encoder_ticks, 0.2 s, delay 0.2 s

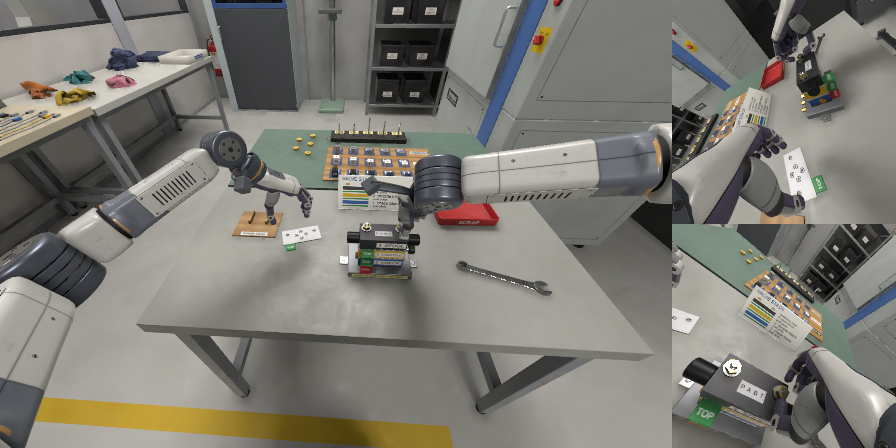R joints 117 42 -122 117 62 -66 93, 552 -177 121, 0 1 -100, 98 -19 0, 14, tips 17 27 106, 17 68 108, 6 44 74, -10 40 66, -22 39 60. L joints 73 33 -65 80 91 -70 -30, 622 94 110, 0 0 -100, -33 94 0, 70, tips 15 -4 125, 21 -90 126, 4 -90 125, -12 -90 122, -27 -91 109. Torso joints 555. Base. Head -2 43. Camera 132 -5 532, 73 -3 -68, -4 -100 0
3374,2530,657,3375,2757,1294,3107,14,17,27,106,17,68,108,6,44,74,-10,40,66,-22,39,60,2883,2419,1312,2954,3082,1246,1710,70,15,-4,125,21,-90,126,4,-90,125,-12,-90,122,-27,-91,109,555,0,0,2048,2020,2537

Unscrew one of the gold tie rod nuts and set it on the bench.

3329,2348,697,3217,2962,966,3594,14,17,27,106,17,68,108,6,44,74,-10,40,66,-21,39,60,2883,2419,1312,2954,3082,1247,1710,70,15,-4,124,21,-90,126,4,-90,125,-12,-90,122,-27,-92,108,556,0,0,2048,2020,2537
